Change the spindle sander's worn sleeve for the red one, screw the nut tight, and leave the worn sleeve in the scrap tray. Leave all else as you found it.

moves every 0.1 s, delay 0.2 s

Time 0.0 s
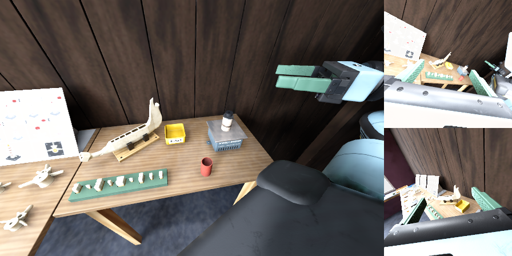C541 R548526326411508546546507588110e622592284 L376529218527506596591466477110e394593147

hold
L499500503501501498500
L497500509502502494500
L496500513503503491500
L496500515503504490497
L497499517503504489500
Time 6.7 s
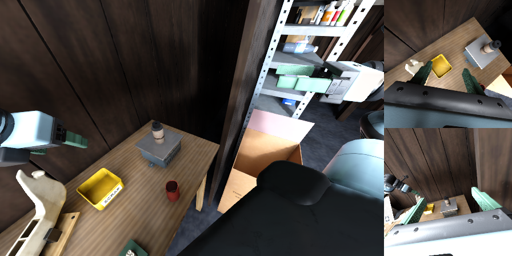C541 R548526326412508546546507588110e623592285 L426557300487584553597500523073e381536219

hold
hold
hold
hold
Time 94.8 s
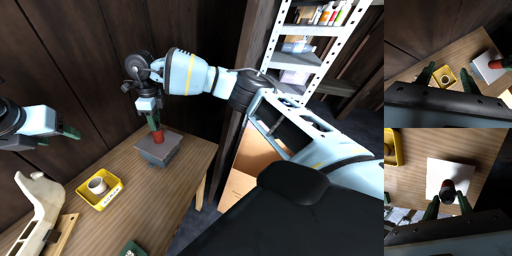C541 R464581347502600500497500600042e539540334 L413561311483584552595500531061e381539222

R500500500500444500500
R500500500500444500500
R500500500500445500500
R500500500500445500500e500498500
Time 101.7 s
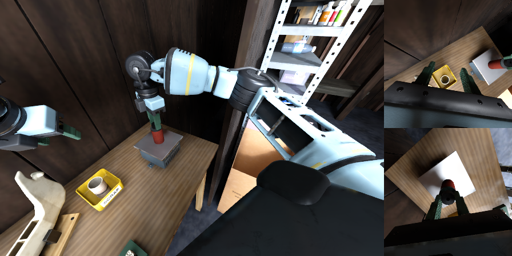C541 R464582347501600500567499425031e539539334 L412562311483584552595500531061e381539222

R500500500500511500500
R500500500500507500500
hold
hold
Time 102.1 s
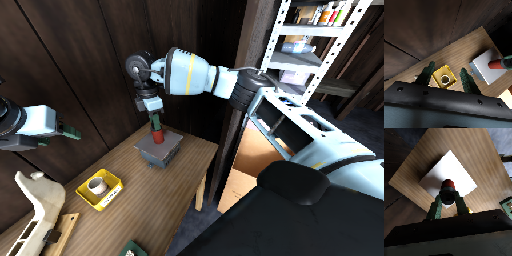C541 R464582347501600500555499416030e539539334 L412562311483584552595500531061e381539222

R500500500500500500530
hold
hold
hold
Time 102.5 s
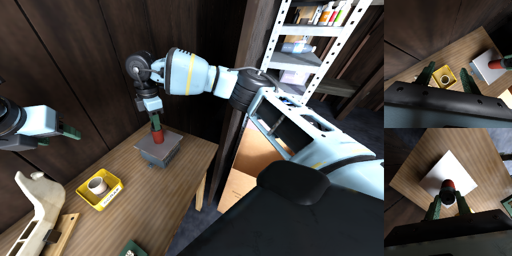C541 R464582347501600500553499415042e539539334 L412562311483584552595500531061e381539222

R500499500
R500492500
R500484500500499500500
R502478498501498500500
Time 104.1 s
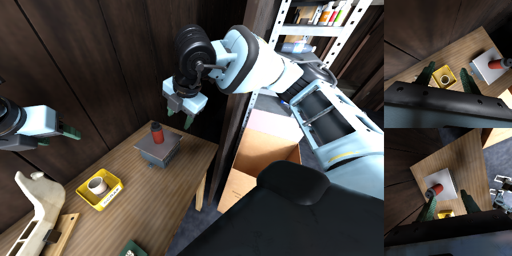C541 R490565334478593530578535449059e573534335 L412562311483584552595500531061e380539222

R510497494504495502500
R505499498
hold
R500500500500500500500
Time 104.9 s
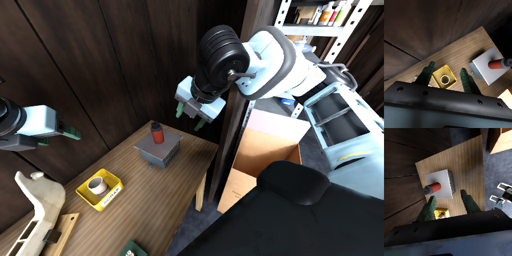C541 R496563330471589535581542460059e583535332 L412562311483584552595500531061e381539222

hold
hold
hold
hold
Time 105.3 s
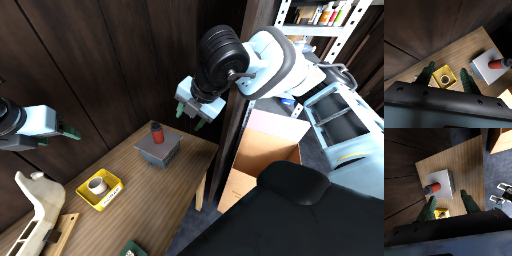C541 R496564330471589535581542460059e583535332 L412562311483584552595500531061e381539222

hold
hold
hold
hold
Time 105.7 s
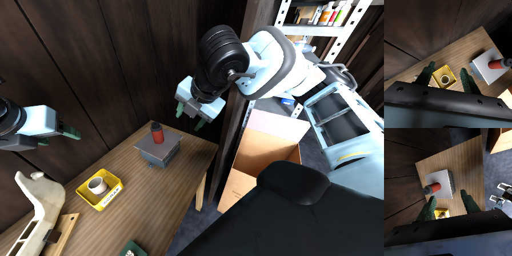C541 R496564330471589535581542460059e583535332 L412562311483584552595500531061e381539222

done
